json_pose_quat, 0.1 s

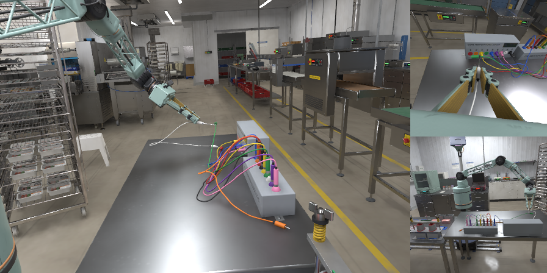R 908 -550 165, -21 -76 -62, -97 26 1, 12. Base. Camera -520 -578 473, 96 -1 -27, -3 -100 -6
{"arm": {"position": [0.908, -0.550, 0.165], "rotation": [0.350, 0.551, -0.711, 0.261], "gripper": 0.012}, "base": [0.000, 0.000, 0.000]}

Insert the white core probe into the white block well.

{"arm": {"position": [0.892, -0.558, 0.219], "rotation": [0.318, 0.567, -0.725, 0.225], "gripper": 0.000}}
